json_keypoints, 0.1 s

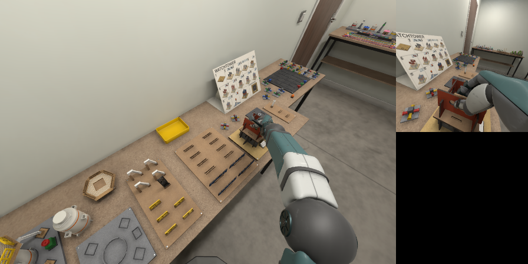R 223 792 142, -32 46 -83, 74 66 9, 0, tips 16 41 124, 24 54 125, 6 53 125. Base. Head 91 50. Camera -61 250 732, -1 64 -77, 100 1 0
{"arm": {"points": [261.2, 735.8, 241.2, 215.8, 784.9, 141.0, 230.6, 798.2, 142.8], "thumb": [15.8, 41.1, 123.6], "index": [23.9, 53.6, 124.7], "middle": [6.5, 52.8, 124.6]}, "base": [0.0, 0.0, 0.000], "head": [1.581, 0.874]}

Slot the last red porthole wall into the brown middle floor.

{"arm": {"points": [261.1, 736.3, 239.0, 215.8, 785.2, 138.8, 230.8, 798.6, 140.6], "thumb": [19.9, 81.2, 98.6], "index": [18.7, 31.7, 113.2], "middle": [3.5, 29.0, 107.8]}, "head": [1.579, 0.874]}
